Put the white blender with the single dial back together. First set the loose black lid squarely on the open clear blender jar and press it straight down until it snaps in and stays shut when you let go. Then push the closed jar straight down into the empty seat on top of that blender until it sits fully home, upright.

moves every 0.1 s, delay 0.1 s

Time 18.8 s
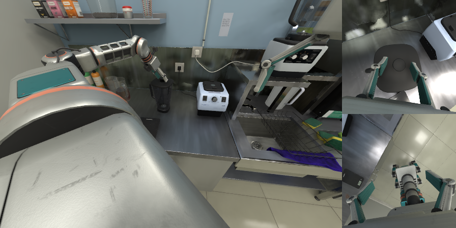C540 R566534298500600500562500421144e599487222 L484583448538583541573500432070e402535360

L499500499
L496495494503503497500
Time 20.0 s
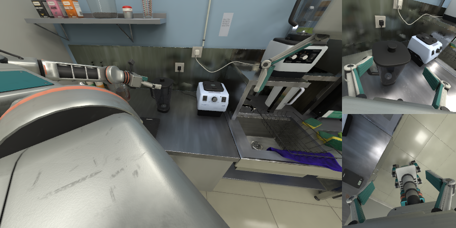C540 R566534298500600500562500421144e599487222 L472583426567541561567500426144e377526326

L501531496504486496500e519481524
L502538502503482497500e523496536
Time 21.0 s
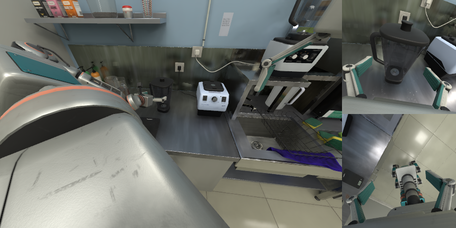C540 R566533298500600500562500421144e599486222 L474607427540534585590500457144e390527348

hold
L506503510
L511508521
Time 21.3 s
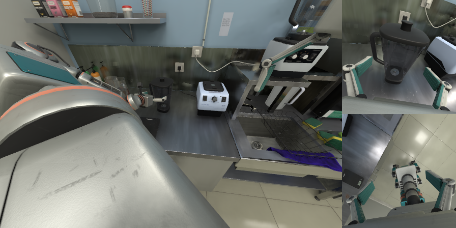C540 R566533298500600500562500421144e599486222 L474607427540534585590500457144e390527348

L518514536
L521518544
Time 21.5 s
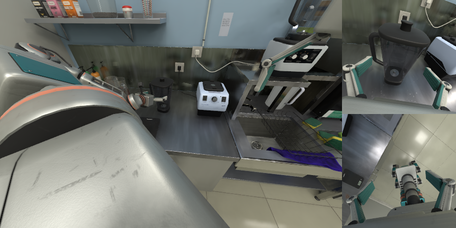C540 R566533298500600500562500421144e599486222 L476607430540534585590500457144e392529350

L522518547500499500500
L520517543
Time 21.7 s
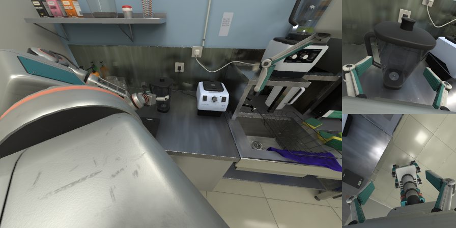C540 R566533298500600500562500421144e599486222 L479610437540534585590500457144e395534353

L517513535
L512510526
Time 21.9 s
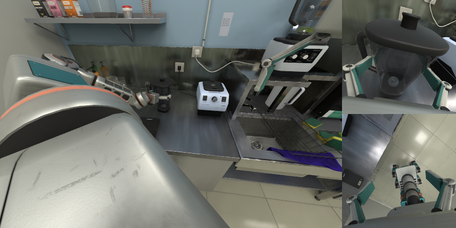C540 R566533298500600500562500421144e599486222 L483614446540534585591500458144e400541359

L507506515
hold
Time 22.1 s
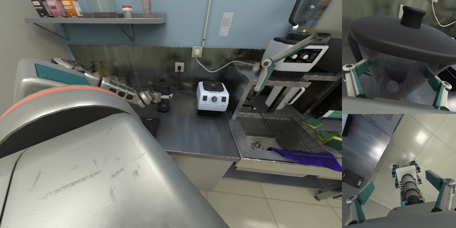C540 R566533298500600500562500421144e599486222 L485615449540534585591500458144e401542360

hold
L500500501500500500460
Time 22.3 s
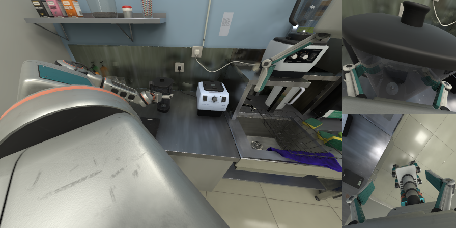C540 R566533298500600500562500421144e599486222 L486616451540534585591500458144e402543360

L500500500500500500460
L500500500500500500460
hold
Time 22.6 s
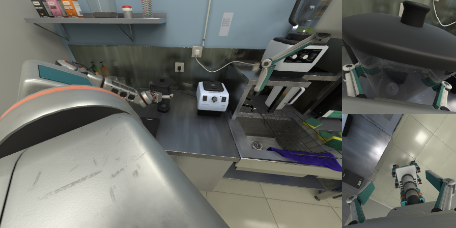C540 R566533298500600500562500421144e599486222 L486616451540534585591500458144e402543360

L500500500500500500460
L500500500500500500490
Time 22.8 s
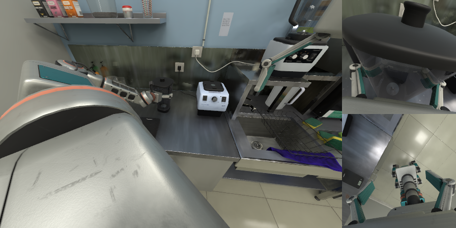C540 R566533298500600500562500421144e599486222 L486616451540534585591500458130e402543360

L500500500500500500490
L500500500500500500490
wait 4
L501491500
L504479500
L508461501500499500500
